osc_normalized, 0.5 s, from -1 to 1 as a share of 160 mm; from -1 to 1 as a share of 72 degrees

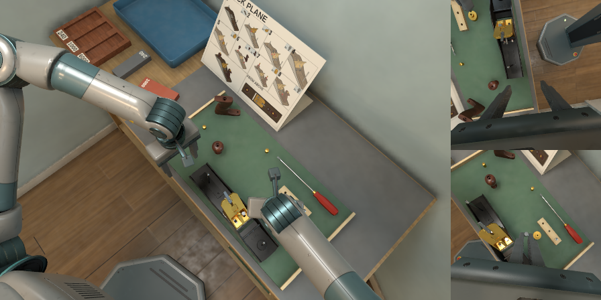R 572 -194 123, 28 17 -94, 51 -86 0, 11. L 518 69 167, 0 0 -100, -96 27 0, 80. Base. Camera 324 -221 1012, 33 23 -92, 57 -82 0

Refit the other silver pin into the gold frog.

[-0.398, 0.106, -0.137, 0.120, -0.072, 0.480, 1.00, 0.000, -0.005, 0.000, 0.000, 0.000, 0.000, -0.25, 0.000, 0.000, 0.000]
